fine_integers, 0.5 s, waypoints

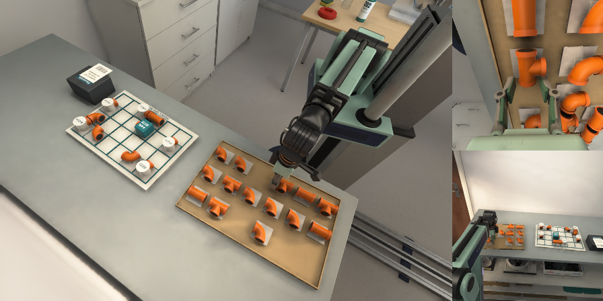R 220 442 35, 0 0 -100, 24 97 0, 46. Base. Camera 361 837 711, 6 -56 -83, -96 -25 10
22041,44201,3472,-3872,-31163,-25,4634,0,0,0

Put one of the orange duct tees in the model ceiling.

22040,44197,3296,-3871,-31163,-26,1830,-20,5,-1
